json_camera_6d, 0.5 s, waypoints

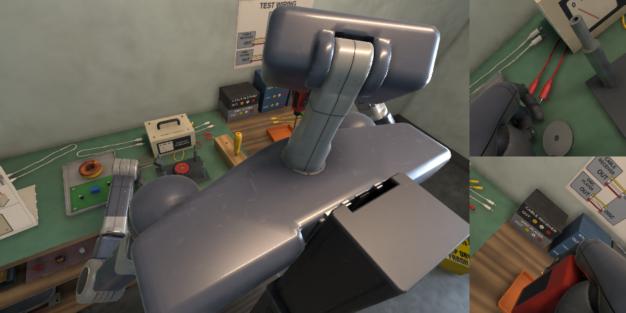R 241 -215 862, -7 68 73, -49 -66 57, 36, tips 16 13 124, 20 64 127, 3 63 126, -13 57 122, -28 56 109. L -389 98 929, -8 67 73, 44 69 -58, 29, tips 16 -16 107, 16 -77 107, 6 -43 74, -10 -41 66, -22 -40 59. Base. Camera 789, 8 -68 -73
{"right": {"position": [0.241, -0.215, 0.862], "rotation": [-0.871, 0.312, -0.379, -0.486, -0.665, 0.568], "gripper": 0.036, "thumb": [0.016, 0.013, 0.124], "index": [0.020, 0.064, 0.127], "middle": [0.003, 0.063, 0.126], "ring": [-0.013, 0.057, 0.122], "little": [-0.028, 0.056, 0.109]}, "left": {"position": [-0.389, 0.098, 0.929], "rotation": [0.896, -0.273, 0.351, 0.437, 0.686, -0.582], "gripper": 0.029, "thumb": [0.016, -0.016, 0.107], "index": [0.016, -0.077, 0.107], "middle": [0.006, -0.043, 0.074], "ring": [-0.010, -0.041, 0.066], "little": [-0.022, -0.040, 0.059]}, "base": [0.000, 0.000, 0.000]}

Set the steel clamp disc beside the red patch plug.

{"right": {"position": [0.242, -0.216, 0.862], "rotation": [-0.871, 0.312, -0.379, -0.486, -0.664, 0.568], "gripper": 0.021, "thumb": [0.019, 0.049, 0.115], "index": [0.020, 0.041, 0.118], "middle": [0.004, 0.052, 0.121], "ring": [-0.013, 0.057, 0.122], "little": [-0.028, 0.056, 0.109]}, "left": {"position": [-0.387, 0.083, 0.912], "rotation": [0.896, -0.276, 0.347, 0.437, 0.684, -0.584], "gripper": 0.029, "thumb": [0.015, -0.016, 0.107], "index": [0.016, -0.077, 0.107], "middle": [0.006, -0.044, 0.074], "ring": [-0.010, -0.041, 0.066], "little": [-0.021, -0.039, 0.060]}, "base": [0.000, 0.000, 0.000]}
